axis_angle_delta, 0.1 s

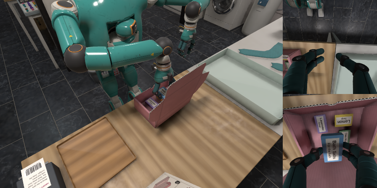R 505 -19 916, 15 1 -99, -1 100 1, 45, tips 0 -24 145, 12 38 148, -12 37 147. L 352 277 934, 6 0 -100, 0 100 0, 29, tips 0 24 146, 12 -23 147, -12 -23 147. Base. Camera 850 -384 1480, -54 37 -75, 58 81 -2

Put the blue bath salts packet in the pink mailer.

right position: 1.0 4.6 -3.1; rotation: 0.18 -0.17 0.97 2.1; gripper: 3.0; thumb: 0.0 1.9 -0.7; index: 0.0 -0.5 0.0; middle: 0.0 -2.2 -0.5
left position: 0.0 0.0 0.0; rotation: -0.99 -0.10 -0.10 0.1; gripper: 2.9; thumb: 0.0 0.0 0.0; index: 0.0 0.0 0.0; middle: 0.0 0.0 0.0
base: 0.0 0.0 0.0
